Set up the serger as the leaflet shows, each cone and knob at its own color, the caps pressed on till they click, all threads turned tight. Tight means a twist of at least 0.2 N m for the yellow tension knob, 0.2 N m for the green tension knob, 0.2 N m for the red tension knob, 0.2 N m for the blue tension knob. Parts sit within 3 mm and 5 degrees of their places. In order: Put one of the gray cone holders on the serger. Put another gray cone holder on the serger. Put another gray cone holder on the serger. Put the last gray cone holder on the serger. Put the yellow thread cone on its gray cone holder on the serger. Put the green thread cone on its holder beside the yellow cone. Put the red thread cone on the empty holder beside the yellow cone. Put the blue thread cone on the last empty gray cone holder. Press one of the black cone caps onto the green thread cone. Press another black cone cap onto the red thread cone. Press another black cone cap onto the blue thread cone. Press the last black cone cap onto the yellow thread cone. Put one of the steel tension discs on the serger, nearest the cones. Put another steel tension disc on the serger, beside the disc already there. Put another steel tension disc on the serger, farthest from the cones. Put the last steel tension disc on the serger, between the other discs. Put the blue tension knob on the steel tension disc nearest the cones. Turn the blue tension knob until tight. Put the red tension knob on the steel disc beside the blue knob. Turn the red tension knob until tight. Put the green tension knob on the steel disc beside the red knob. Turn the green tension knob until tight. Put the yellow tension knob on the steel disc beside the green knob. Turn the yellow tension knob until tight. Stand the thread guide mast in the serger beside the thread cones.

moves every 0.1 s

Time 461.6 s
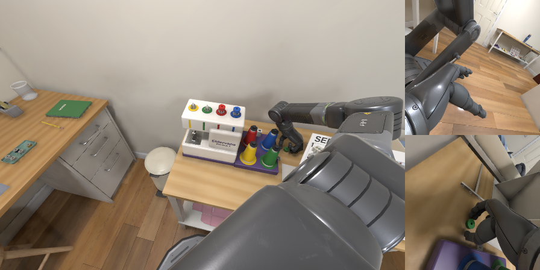C549 R604662366495599487594500465038t515520624i524573625m506574625r490540566l479539559e601568320 L443721164511547412401503489096t515512623i521394624m504394625r487393622l472396602e432632187 E463549

hold
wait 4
Rt500504500i500496500m500495500
Rt500510500i500490500m500489500
Rt500511500i500489500m500489500
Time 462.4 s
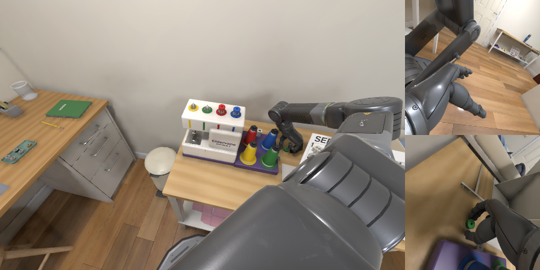C549 R605662366495599487594500465030t515524624i524570625m506569625r490540566l479539559e601568321 L443721165511547412401503489096t515512623i521394624m504394625r487393622l472396602e433632187 E463549

Rt500502500i500499500m500499500
Rt501510497i499497499m500496498r500500498l500500499
Rt502521493i499492497m499491495r500500497l501500497
Rt502525491i498488496m499487494
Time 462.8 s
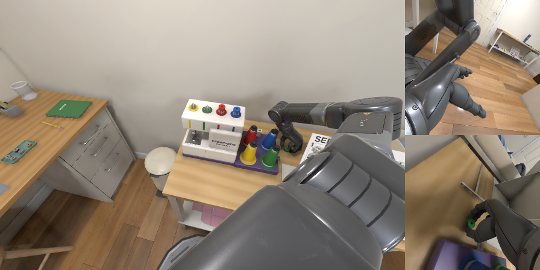C549 R605662366495599487594500465020t516531623i524566625m506565625r490540564l479539558e601568321 L443721164511547412401503489096t515512623i521394624m504394625r487393622l472396602e433632187 E463549

Rr500500497l501501497
R498494500500499500500t500516495i499491498m500490497r500500497
R498484500500498500500t500515495m500491497l500500498
R497468501501494500500r500500497l500500498
